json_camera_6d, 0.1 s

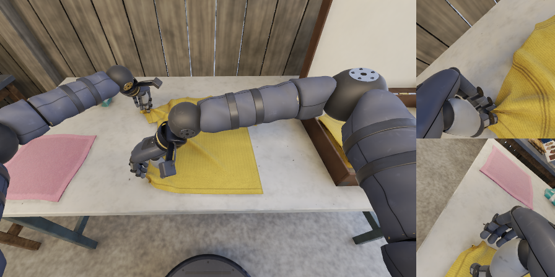R -155 99 485, -3 68 73, -100 -7 3, 40, tips 15 20 125, 21 74 125, 4 74 126, -13 76 122, -28 77 109. L -249 -127 725, -2 66 75, 2 75 -66, 0, tips 17 -37 125, 22 -51 126, 6 -50 127, -12 -47 122, -27 -49 109. Base. Head 0 49. Camera 489, 0 -66 -75
{"right": {"position": [-0.155, 0.099, 0.485], "rotation": [-0.072, 0.732, -0.678, -0.997, -0.074, 0.026], "gripper": 0.040, "thumb": [0.015, 0.020, 0.125], "index": [0.021, 0.074, 0.125], "middle": [0.004, 0.074, 0.126], "ring": [-0.013, 0.076, 0.122], "little": [-0.028, 0.077, 0.109]}, "left": {"position": [-0.249, -0.127, 0.725], "rotation": [1.000, -0.005, 0.029, 0.023, 0.752, -0.659], "gripper": 0.000, "thumb": [0.017, -0.037, 0.125], "index": [0.022, -0.051, 0.126], "middle": [0.006, -0.050, 0.127], "ring": [-0.012, -0.047, 0.122], "little": [-0.027, -0.049, 0.109]}, "base": [0.000, 0.000, 0.000], "head": [-0.001, 0.850]}

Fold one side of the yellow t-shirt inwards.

{"right": {"position": [-0.158, 0.100, 0.486], "rotation": [0.015, 0.751, -0.660, -1.000, 0.009, -0.013], "gripper": 0.039, "thumb": [0.015, 0.020, 0.125], "index": [0.021, 0.074, 0.125], "middle": [0.004, 0.074, 0.126], "ring": [-0.013, 0.076, 0.122], "little": [-0.027, 0.077, 0.109]}, "left": {"position": [-0.251, -0.126, 0.727], "rotation": [1.000, -0.016, 0.016, 0.023, 0.751, -0.660], "gripper": 0.000, "thumb": [0.021, -0.081, 0.100], "index": [0.018, -0.025, 0.113], "middle": [0.005, -0.037, 0.119], "ring": [-0.012, -0.047, 0.122], "little": [-0.027, -0.049, 0.109]}, "base": [0.000, 0.000, 0.000], "head": [-0.002, 0.850]}
